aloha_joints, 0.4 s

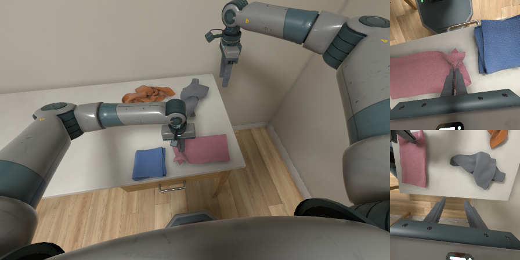R joints 92 34 -93 81 -88 89 -40, 703 -227 1038, 0 -1 -100, 100 -6 0, 60. L joints 68 18 -93 110 66 -88 90, 475 5 843, 0 0 -100, 5 100 0, 5. Torso joints 775. Base. Head -8 55. Camera 128 -11 1489, 56 -8 -82, -14 -99 0
[1.182, 0.317, -1.630, 1.913, 1.160, -1.532, 1.562, 0.04, 1.613, 0.588, -1.619, 1.414, -1.541, 1.551, -0.690, 0.47, 0.775, 0.000, 0.000, 0.000, -0.141, 0.960]

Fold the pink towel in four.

[1.180, 0.318, -1.631, 1.912, 1.158, -1.530, 1.560, 0.35, 1.613, 0.587, -1.619, 1.413, -1.541, 1.551, -0.690, 0.47, 0.775, 0.000, 0.000, 0.000, -0.141, 0.960]
